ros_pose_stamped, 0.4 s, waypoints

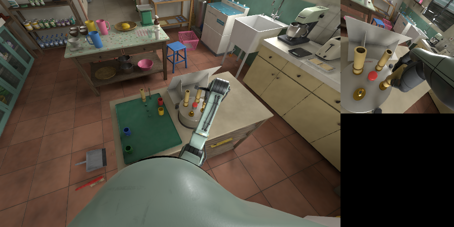R 628 -345 1033, 7 3 -100, 85 -53 4, 20, tips 21 34 148, 32 74 150, 8 74 149, -13 51 67. Base. Head -9 54. Camera 102 -12 1653, 58 -10 -81, -16 -99 0
pose: {position: {x: 0.6276, y: -0.3448, z: 1.0330}, orientation: {x: 0.875, y: 0.483, z: 0.036, w: 0.005}}
gripper: {position: 0.0204}
thumb: {thumb_x: 0.0208, thumb_y: 0.0341, thumb_z: 0.1483}
index: {index_x: 0.0317, index_y: 0.0736, index_z: 0.1504}
middle: {middle_x: 0.0077, middle_y: 0.0737, middle_z: 0.1490}
ring: {ring_x: -0.0134, ring_y: 0.0514, ring_z: 0.0673}
base: {forward: 0.0000, left: 0.0000, turn_left: 0.000}
head: {pan: -0.164, tilt: 0.942}

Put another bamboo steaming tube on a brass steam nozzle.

pose: {position: {x: 0.6283, y: -0.3451, z: 1.0253}, orientation: {x: 0.874, y: 0.484, z: 0.035, w: 0.013}}
gripper: {position: 0.0056}
thumb: {thumb_x: 0.0228, thumb_y: 0.0631, thumb_z: 0.1383}
index: {index_x: 0.0283, index_y: 0.0576, index_z: 0.1448}
middle: {middle_x: 0.0077, middle_y: 0.0613, middle_z: 0.1436}
ring: {ring_x: -0.0134, ring_y: 0.0513, ring_z: 0.0672}
head: {pan: -0.162, tilt: 0.942}
